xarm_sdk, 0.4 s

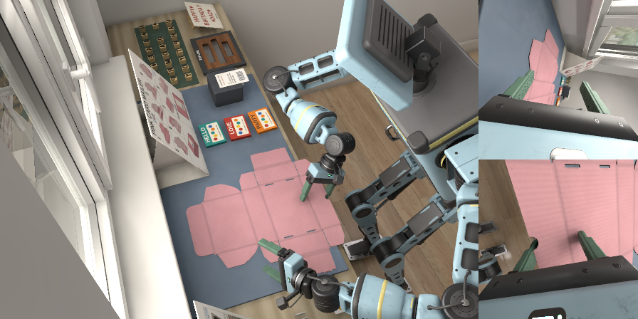R 371 -9 7, 44 23 -87, 90 -3 44, 75. L 607 190 114, 47 -83 -30, 0 -34 94, 90. Base. Camera 812 767 1326, -15 -60 -79, -95 30 -4
right.set_servo_cartesian([370.9, -9.1, 6.5, 153.1, -12.5, 94.1])
right.set_gripper_position(577)
left.set_servo_cartesian([606.6, 190.5, 114.1, 107.9, -9.1, 26.6])
left.set_gripper_position(695)
base.move(0.0, 0.0, 0.0)

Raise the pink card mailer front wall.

right.set_servo_cartesian([377.0, -10.0, 14.0, 175.2, -13.4, 89.2])
right.set_gripper_position(477)
left.set_servo_cartesian([607.7, 190.8, 113.4, 107.9, -9.0, 26.6])
base.move(-0.1, 0.0, 0.0)
